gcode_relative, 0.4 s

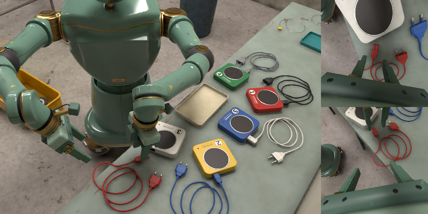R 712 -77 97, -2 51 -86, 95 28 15, 80. L 706 83 55, 5 -13 -99, 93 37 0, 42. Camera 1213 80 798, -67 8 -74, 9 100 3

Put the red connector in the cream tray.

T1 G91 G1 X0.0 Y0.1 Z0.0
T2 G91 G1 X1.6 Y-3.5 Z-26.6 A0.1 B-0.3 C3.3 S42.0
